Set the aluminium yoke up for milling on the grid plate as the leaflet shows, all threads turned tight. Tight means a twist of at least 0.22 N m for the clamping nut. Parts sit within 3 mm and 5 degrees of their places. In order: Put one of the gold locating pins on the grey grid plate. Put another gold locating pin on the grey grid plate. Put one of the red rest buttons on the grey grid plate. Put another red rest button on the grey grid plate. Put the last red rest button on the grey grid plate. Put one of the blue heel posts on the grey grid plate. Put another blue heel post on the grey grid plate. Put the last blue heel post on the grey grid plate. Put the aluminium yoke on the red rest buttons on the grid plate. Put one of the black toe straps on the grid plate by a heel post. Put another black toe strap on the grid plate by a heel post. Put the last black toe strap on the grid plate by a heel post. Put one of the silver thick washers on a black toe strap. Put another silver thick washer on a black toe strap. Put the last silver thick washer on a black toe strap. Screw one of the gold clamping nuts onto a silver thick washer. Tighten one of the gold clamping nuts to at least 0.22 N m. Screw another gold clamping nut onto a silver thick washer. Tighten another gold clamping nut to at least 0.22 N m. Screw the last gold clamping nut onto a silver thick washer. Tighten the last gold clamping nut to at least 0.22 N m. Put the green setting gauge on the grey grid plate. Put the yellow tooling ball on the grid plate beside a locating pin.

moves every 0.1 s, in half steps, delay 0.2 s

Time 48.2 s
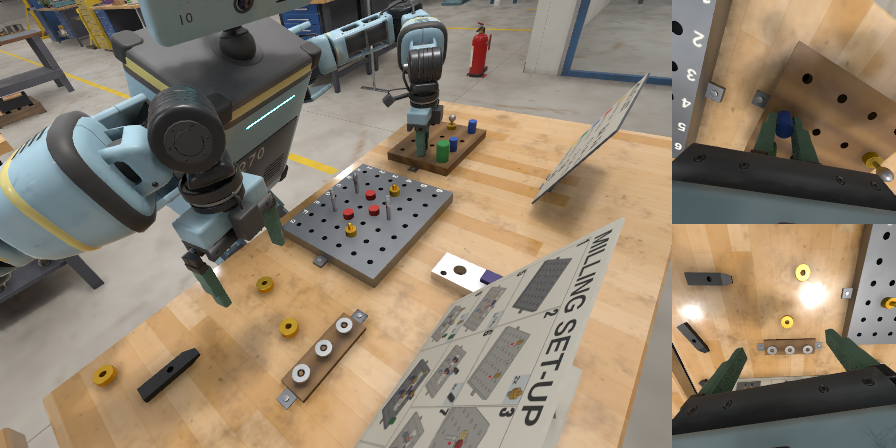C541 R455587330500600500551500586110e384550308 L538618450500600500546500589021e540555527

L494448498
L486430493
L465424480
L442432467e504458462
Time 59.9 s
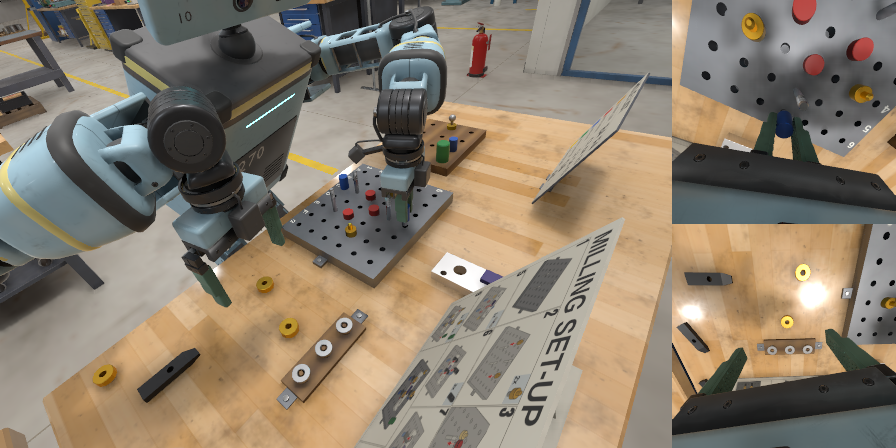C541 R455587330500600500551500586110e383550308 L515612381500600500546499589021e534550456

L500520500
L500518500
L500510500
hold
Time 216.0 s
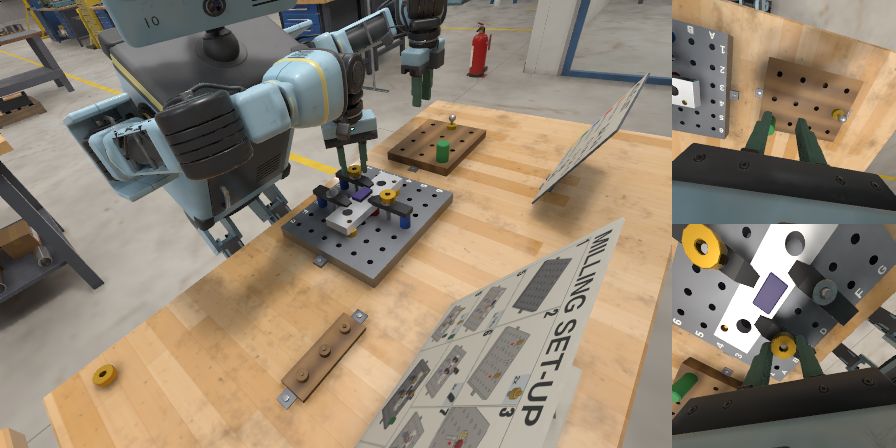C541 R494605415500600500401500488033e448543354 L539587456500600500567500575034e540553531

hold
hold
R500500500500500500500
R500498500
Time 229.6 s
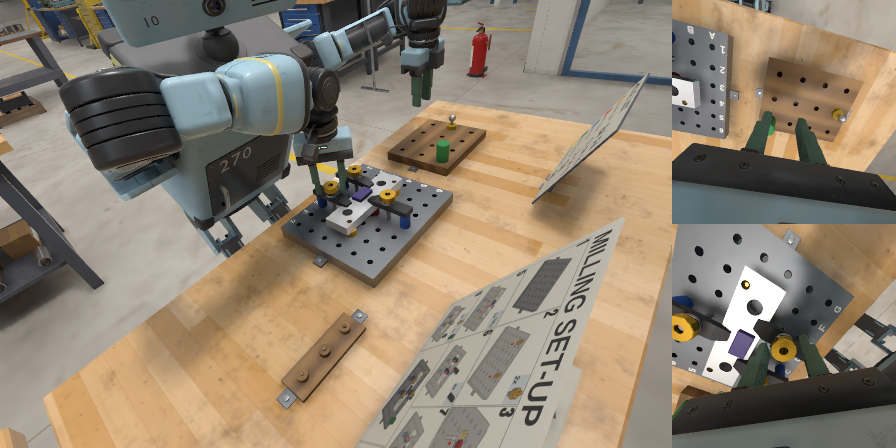C541 R480605400499600501401499488042e433532342 L539587456500600500567500575034e540553531

R500500500502390498500e504522494
R500500500502390498500
R500498500502388498500
R500500500500388498500
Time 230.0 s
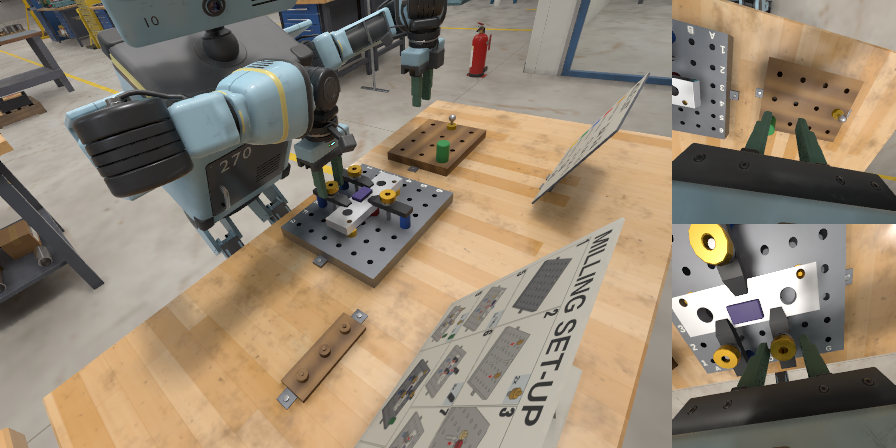C541 R480605400498600501442500419042e434538340 L539587456500600500567500575034e540553531

R500500500500390498500e504520496
R500500502502390498500
R500498500502390500500
R500500500502390500500e502518496
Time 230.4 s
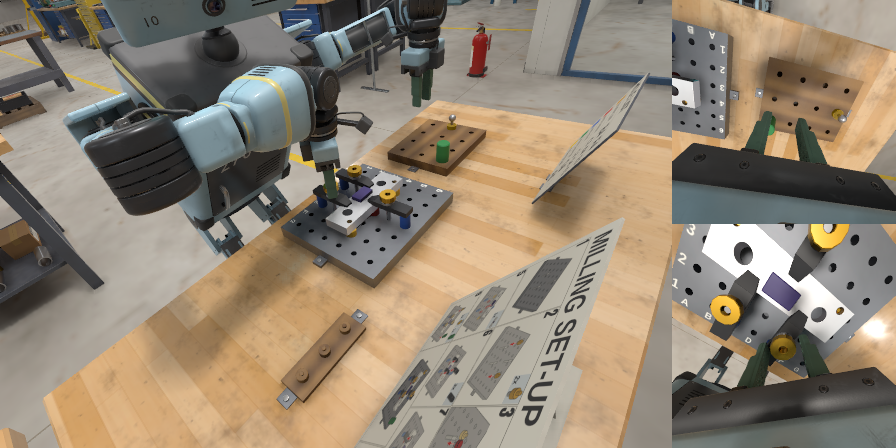C541 R480605400499600501523501403042e435544338 L539587456500600500567500575034e540553531

R500500500502388498500
R500500500502388498500
R500498500502390498500e500514496
R502500500502390498500
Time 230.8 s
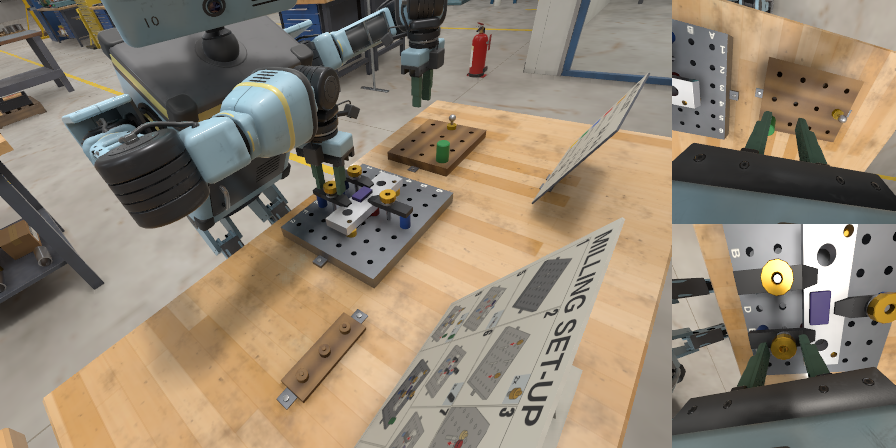C541 R480605400498600501589502454042e436548338 L539587456500600500567500575034e540553531

R500500500500390498500
R500500500500390498500
R500498500502388498500e504512502
R500498500502388498500
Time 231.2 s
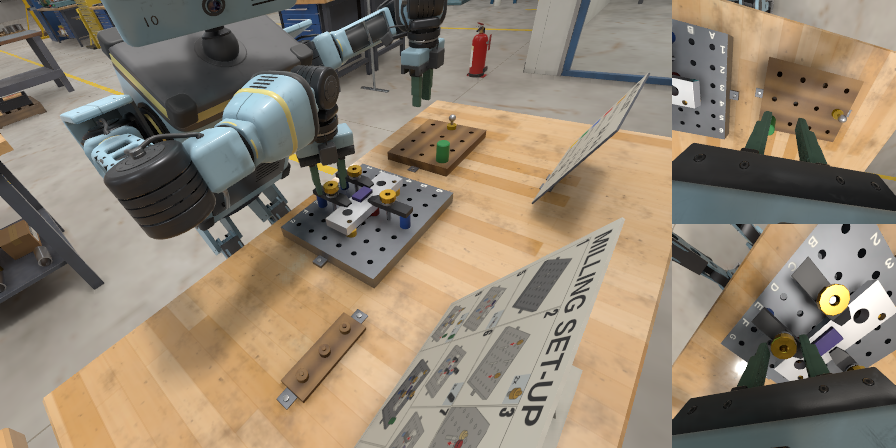C541 R480604400499600501594501535042e436552337 L539587456500600500567500575034e540553531

R500500500500390498500
R500500500500388500500
R500500502502388500500e504510502
R500500500502394498500
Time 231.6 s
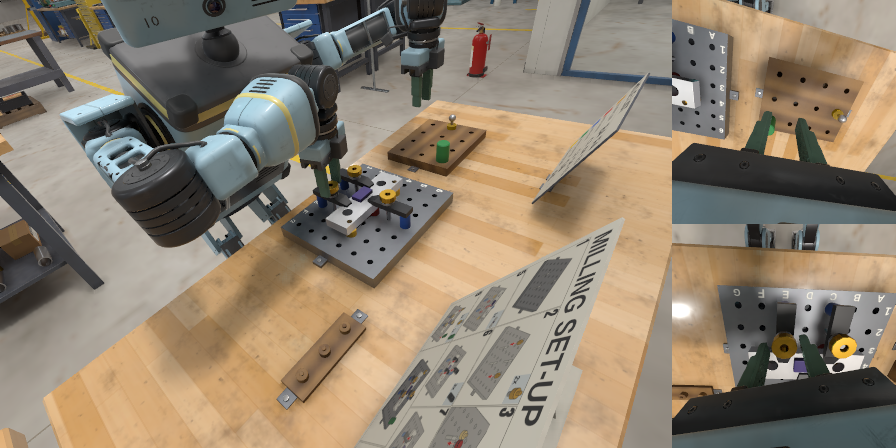C541 R480604400499600501535499594042e437556337 L539587456500600500567500575034e540553531

R500500500500420498500
R500500500500452500479
R500500500500476500500
hold
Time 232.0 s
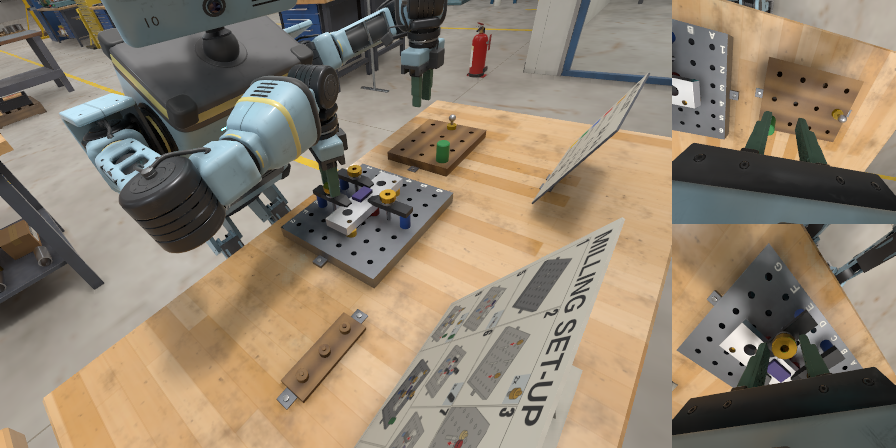C541 R480604400499600501462498593042e437558337 L539587456500600500567500575034e540553531

hold
R500500500500510500500
R500500500500550500500
R500500500498594500500e498486500
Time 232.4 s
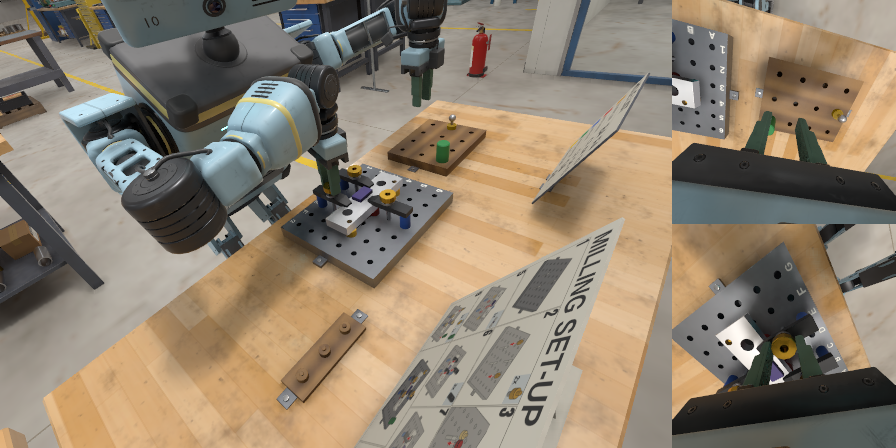C541 R480604400498600501452498588032e437558337 L539587456500600500567500575034e540553531

R500500500498614502500
R500500500498616502500
R500500500498616502500e498478502
R500500500498616502500
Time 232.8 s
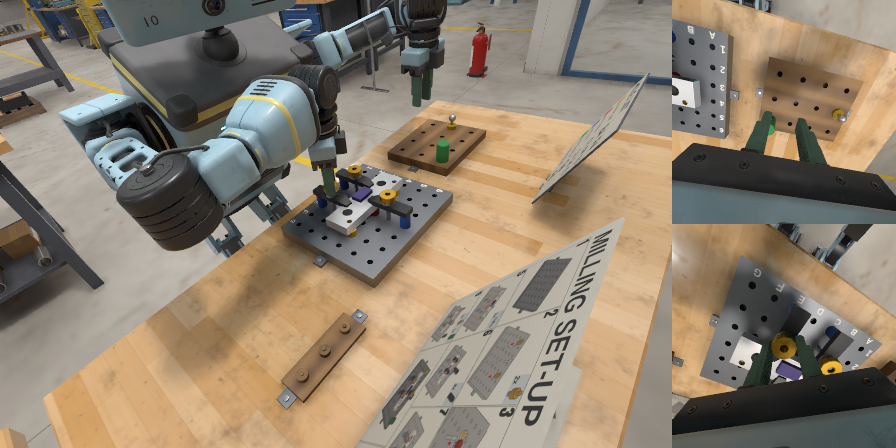C541 R480604400499600502510499599032e437556337 L539587456500600500567500575034e540553531

R500500500498616504500
R500500500498616504500
R500500500498616504500e500478502
R500500500498618504500
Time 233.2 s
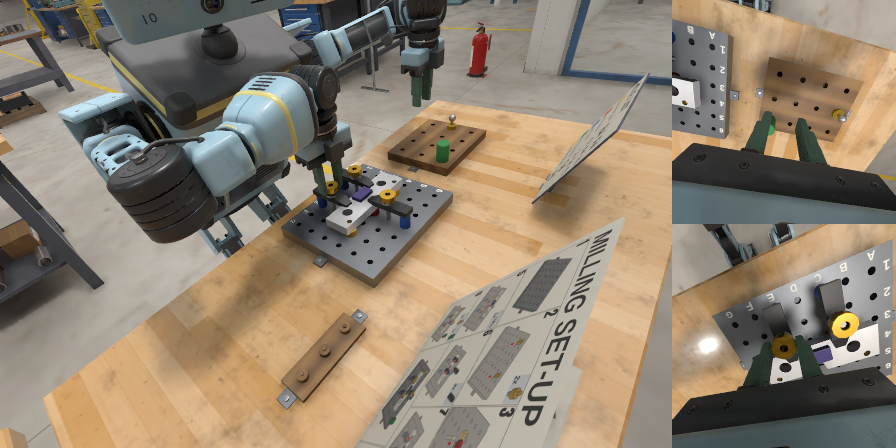C541 R480604400499600502584500555032e436553337 L539587456500600500567500575034e539552532

R500500500498616504500
R500500500498616504500
R500500500498616504500e496476502
R500500500500616504500
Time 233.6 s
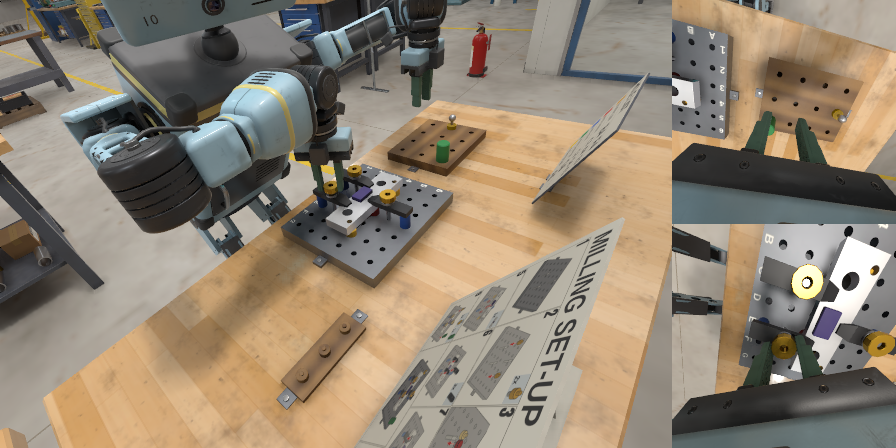C541 R480604400499600501595501469032e436549337 L539587456500600500567500575034e539552531

R500500500500616504500
R500500500500618504500
R500500500498618502500e496472506
R500500500498616502500
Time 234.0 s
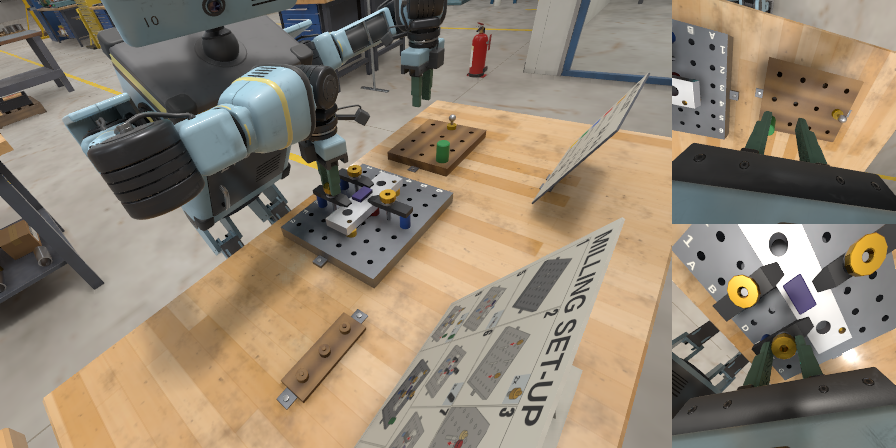C541 R480604400499600501536501407032e435544338 L539587456500600500567500575034e540553531

R500500500498616502500
R498500498498616502500
R498500498498616504500e495466512
R498500498498618504500
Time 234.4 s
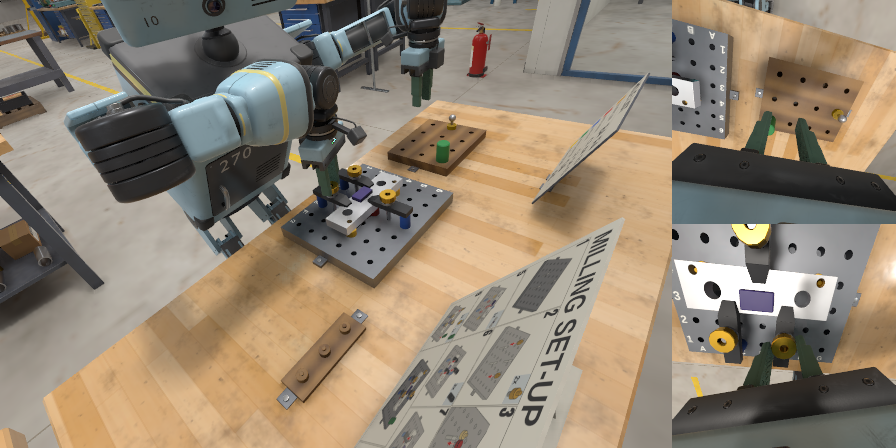C541 R480604400499600502450501414032e434539339 L539587456500600500567500575034e540553531

R498502498496616504500
R498502498496608504500
R498500498498566504500
R498500498500524504500
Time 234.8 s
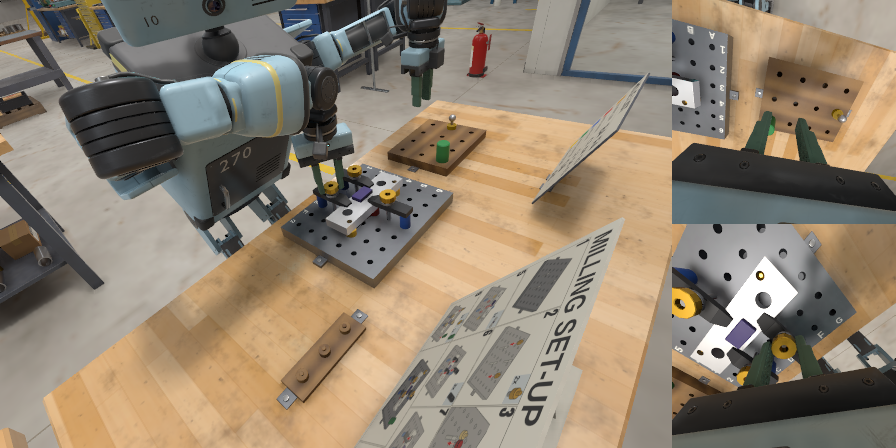C541 R480604400500600502401500484032e433532342 L539587456500600500567500575034e540553531

hold
hold
R498500498500500504510
hold
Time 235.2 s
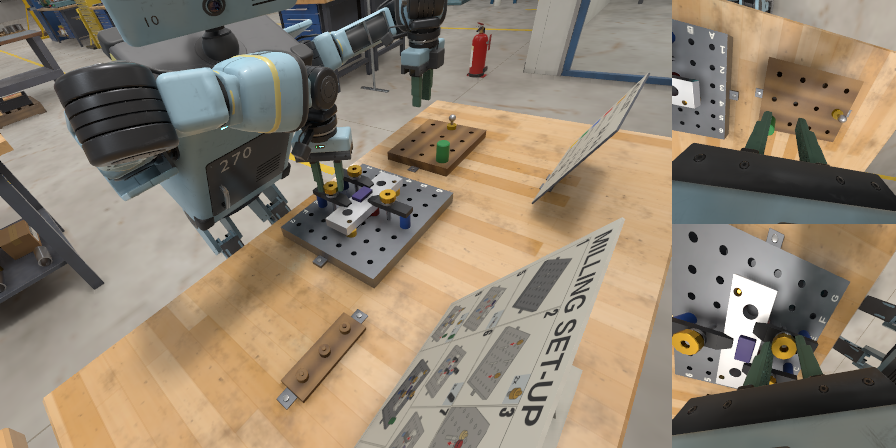C541 R480604400500600502401500514032e432530343 L539587456500600500567500575034e540553531

R500500500500498502500
hold
R500500502500474500500
R500500500500430500500
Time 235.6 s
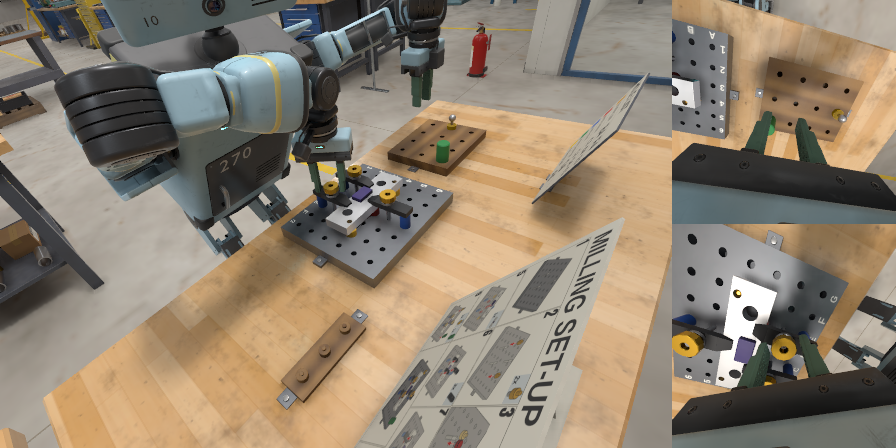C541 R480604400499600502401499514042e432530343 L539587456500600500567500575034e540553531

R500500500502398498500
R500500500502390498500e503524490
R500500500502388498500
R500500500500388498500
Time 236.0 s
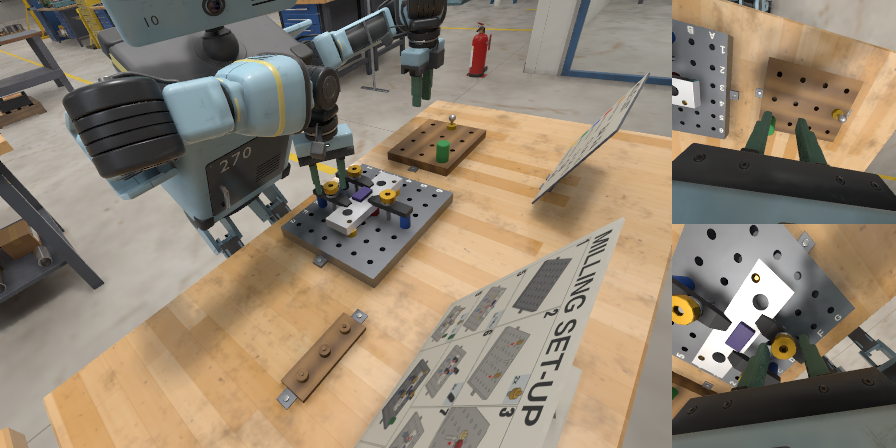C541 R480604400499600502405499469042e433534341 L539587456500600500567500575034e540553531

R500500500500390498500
R500500500502388498500
R500500500502388500500e502518494
R500500500502390500500
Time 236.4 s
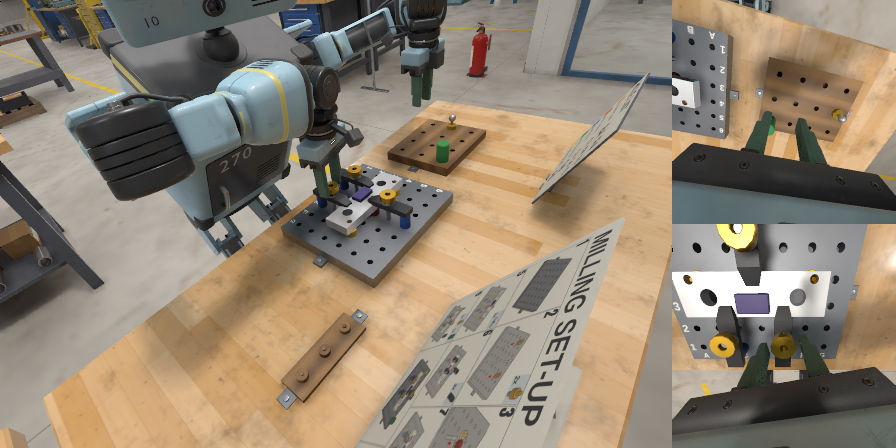C541 R480604400499600501460500408042e434540339 L539587456500600500567500575034e540553531

R502500500502390498500
R500500500502390498500
R500500500502390498500e502514498
R500500500502388498500
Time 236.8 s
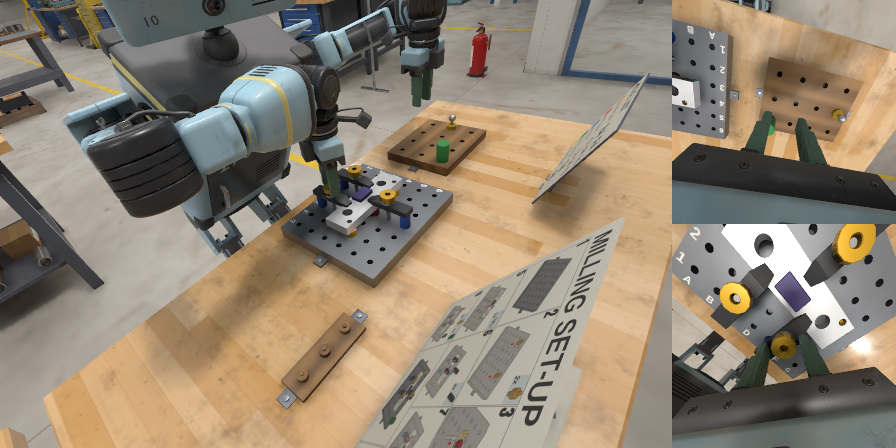C541 R480604400498600501543502410042e435545338 L539587456500600500567500575034e540553531

R500500500502388498500
R500500500502390498500
R500500500500390498500
R500500500500388498500e504510502
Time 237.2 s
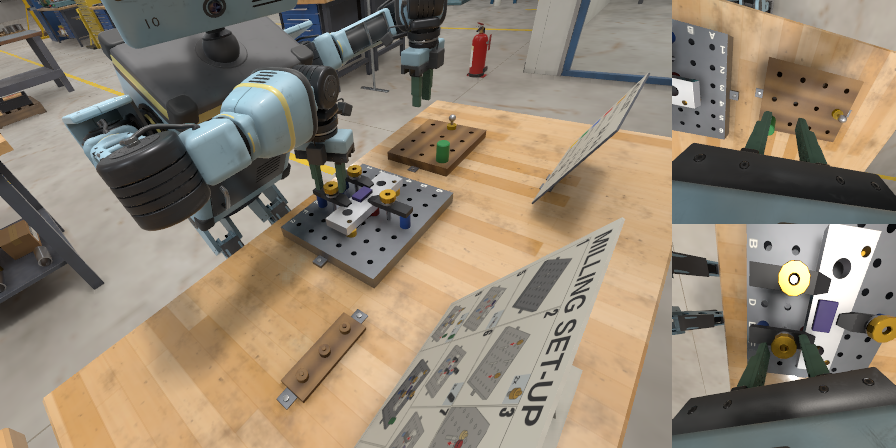C541 R480604400498600502596502473042e436549337 L539587456500600500567500575034e540553531

R500500502502390498500
R500500500502390498500
R500502498500390500500
R500500500500390500500
